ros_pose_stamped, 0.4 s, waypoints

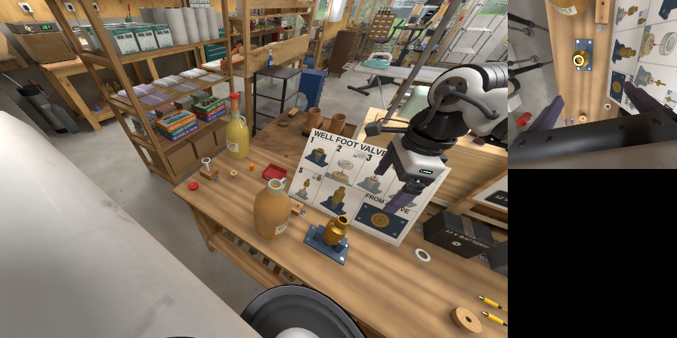R 625 -72 299, -1 0 -100, 97 26 -1, 110. Base. Camera 238 46 612, 60 40 -70, 56 -83 0
pose: {position: {x: 0.6249, y: -0.0716, z: 0.2994}, orientation: {x: -0.608, y: -0.794, z: 0.002, w: 0.002}}
gripper: {position: 0.1100}
base: {forward: 0.0000, left: 0.0000, turn_left: 0.000}

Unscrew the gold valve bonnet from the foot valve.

pose: {position: {x: 0.6125, y: -0.0617, z: 0.2939}, orientation: {x: -0.851, y: -0.526, z: 0.002, w: 0.002}}
base: {forward: 0.0000, left: -0.0001, turn_left: 0.000}
